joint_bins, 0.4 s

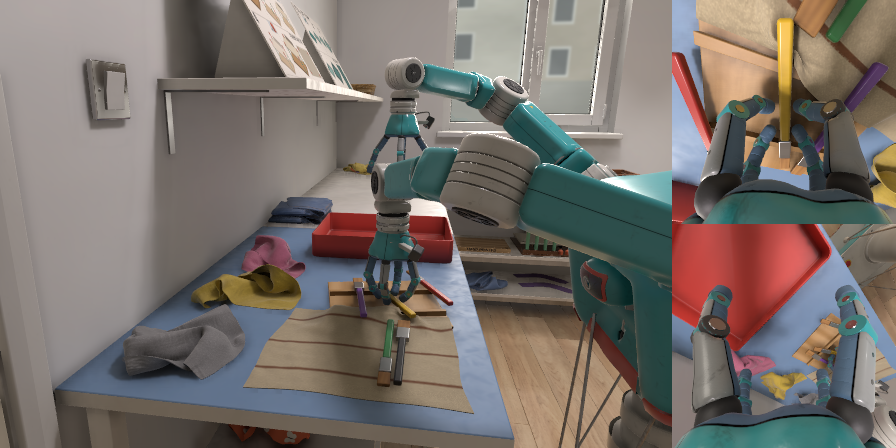R joints 142 68 -108 82 127 -98 -53, 505 -284 229, 0 0 -100, 0 100 0, 126, tips 0 -73 123, 72 0 123, 0 72 123, -72 0 123. L joints 120 27 -93 76 -65 79 145, 505 -5 27, -1 0 -100, 24 97 0, 32, tips 0 23 123, 22 0 123, 0 -22 123, -22 0 124. Torso joints 197. Base. Camera 464 826 371, 17 -95 -24, -98 -18 0

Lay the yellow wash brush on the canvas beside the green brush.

128 128 128 128 128 128 128 255 128 128 128 128 128 128 128 128 128 128 128 128 127 128 128 128 127 127 129 54 128 124 128 125 128 128 128 131 128 132 128 128 128 128 128 128
